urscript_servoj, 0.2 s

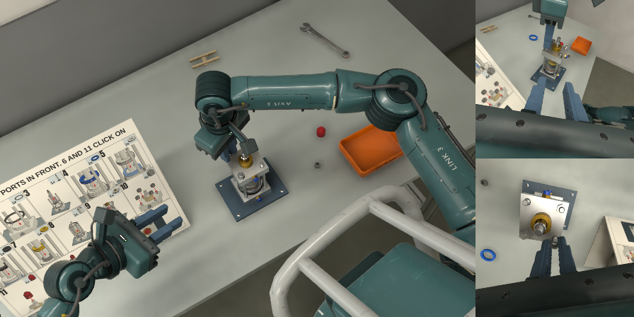R joints 101 6 -91 67 -80 94 -143, 516 14 167, 0 1 -100, -42 91 0, 12. L joints 87 81 -80 121 -49 44 -45, 422 180 223, 30 -83 -47, -94 -34 0, 28. Torso joints 337. Base. Camera 43 138 1019, 46 -14 -88, -47 -88 -11
servoj([1.7619, 0.1024, -1.5946, 1.1723, -1.3951, 1.6326, -2.4967]) # right
rq_move(227) # right
servoj([1.5118, 1.4066, -1.4045, 2.1149, -0.8522, 0.7698, -0.7768]) # left
rq_move(189) # left
set_torso([0.337])
set_base([0.000, 0.000, 0.0000])

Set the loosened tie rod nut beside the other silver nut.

servoj([1.8015, 0.1923, -1.6166, 1.2525, -1.3585, 1.6328, -2.1942]) # right
rq_move(254) # right
servoj([1.5120, 1.4058, -1.4048, 2.1156, -0.8540, 0.7691, -0.7751]) # left
set_base([0.000, 0.000, 0.0001])
